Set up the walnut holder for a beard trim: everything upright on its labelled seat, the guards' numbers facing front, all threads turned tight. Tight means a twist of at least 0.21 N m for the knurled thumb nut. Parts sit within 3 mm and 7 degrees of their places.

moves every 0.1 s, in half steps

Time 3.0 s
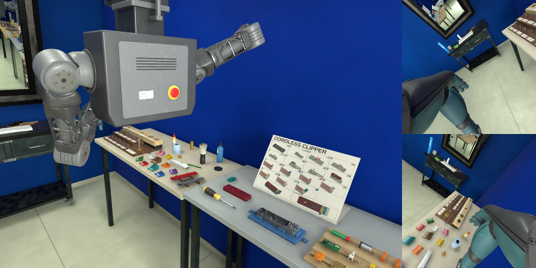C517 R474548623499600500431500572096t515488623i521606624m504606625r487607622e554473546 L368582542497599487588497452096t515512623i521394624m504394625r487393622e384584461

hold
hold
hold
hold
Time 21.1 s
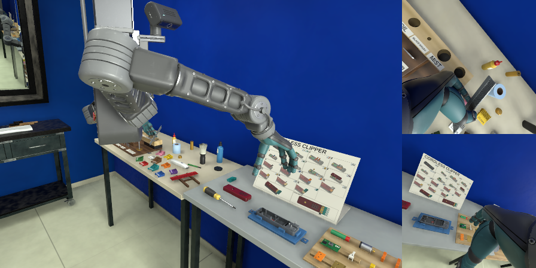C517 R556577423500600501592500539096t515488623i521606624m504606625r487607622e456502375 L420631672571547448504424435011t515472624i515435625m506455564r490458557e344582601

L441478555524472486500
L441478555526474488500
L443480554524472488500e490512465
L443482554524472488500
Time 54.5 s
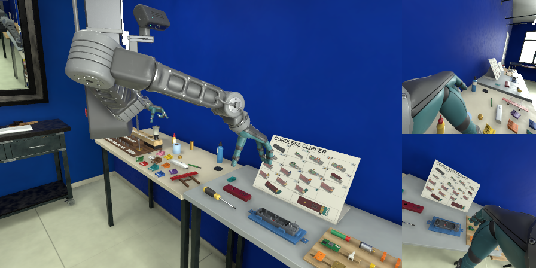C517 R542577437500600501592500539096t515488623i521606624m504606625r487607622e442502390 L427607682524571433404527494066t515508624i515398625m506457574r490460566e351580637

L519512483503514497500t500486497i500513498
L531518473507524494500t500490492i500512492
L541524464511530493500t501488484i500513484
L546528457511534493500t501490486i501511485
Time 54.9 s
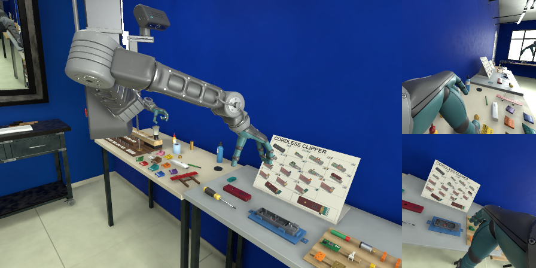C517 R542577437500600501592500539096t515488623i521606624m504606625r487607622e442502390 L432610677516573434405530510036t516489615i515418616m506457574r490460566e355581639

L547532454511536493500t501489491i502510491
L547532456511538493500t501490497i502510497
L547530456511538493500t501491500i501505500
L547530456511536493500t500499499i500501499
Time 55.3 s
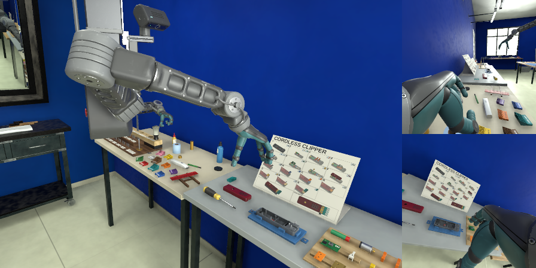C517 R542577437500600501592500539096t515488623i521606624m504606625r487607622e442502390 L441617667502578437413532537017t517476607i517430607m506457574r490460566e365583641

L549530454511536493500t499504500i500502500
L549530452511536493500t500501500i500505501e550510505
L547530454513536493500t500497500i500504501
L545532455513536493500
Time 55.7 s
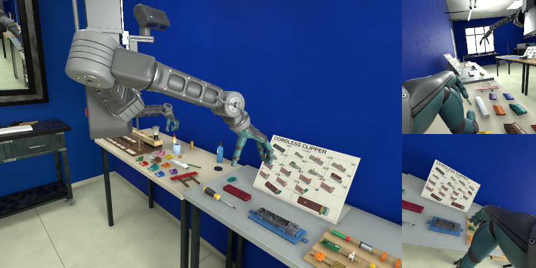C517 R542577437500600501592500539096t515488623i521606624m504606625r487607622e442502390 L451624658490583445428532561016t517476607i517433608m506457574r490460566e375585642

L547532454510536491500t500497500
L549530452510536491500t500498499i501505498m500500499r500500499e555502506
L549530454511536493500t500499500i500501500m500499500r500500501e554498504
L545530455511536493500t500499499i500502499r500501500e559504497
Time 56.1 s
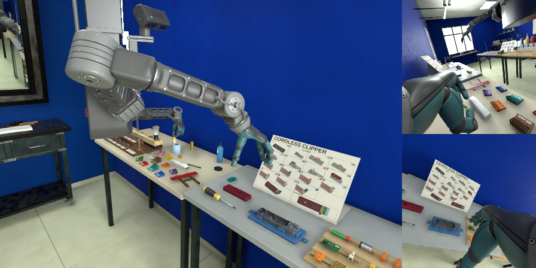C517 R542577437500600501592500539096t515488623i521606624m504606625r487607622e442502390 L460630649482588456448530580011t517473606i518436607m506457573r490460566e387587642

L547530452511538493500t501499500i500499500r500500501e560502494
L547530452511538493500i500499500m500500501e558498495
L547530454513536493500e559502491
L547532452511536493500e560502484
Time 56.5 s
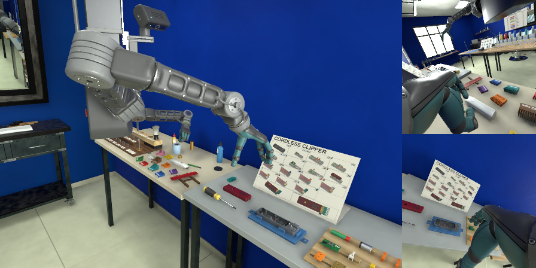C517 R542577437500600501592500539096t515488623i521606624m504606625r487607622e442502390 L470637639476592469473524593011t518472606i518434608m506456574r490460567e400587641

L546532451511536493500e560496486
L545530455511536493500e560496484
L545530455513536493500
L545532453510536491500
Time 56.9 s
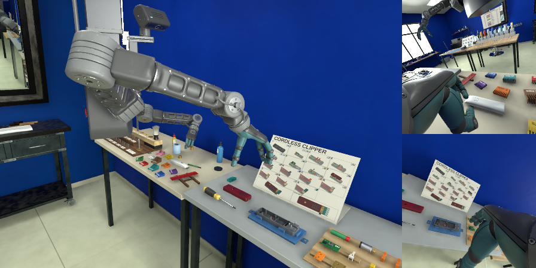C517 R542578437500600501592500539096t515488623i521606624m504606625r487607622e442502390 L479643630474595483500517598011t518472606i518434608m506457574r490460567e413587637

L544532451510538491500
L545530453511538493500
L545530453513536493500
L545532453513536493500
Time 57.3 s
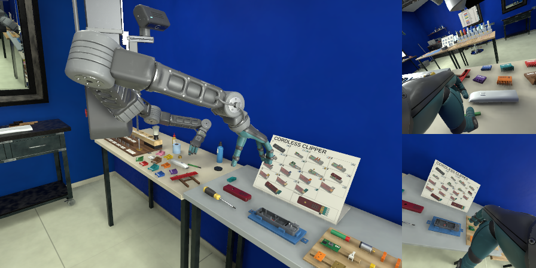C517 R542577437500600501592500539096t515488623i521606624m504606625r487607622e442502390 L489650620476597497527509596011t518472606i518434608m506457574r490460567e426588629

L541538456511534493500
L538542461509530494500
L528540471507524494500
L514532482505514497500
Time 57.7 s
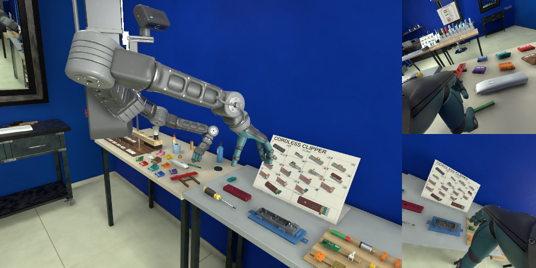C517 R542577437500600501592500539096t515488623i521606624m504606625r487607622e442502390 L496658613481598509547502588011t518472606i518434608m506457574r490460567e437587619

L507522494
L502512500
hold
hold
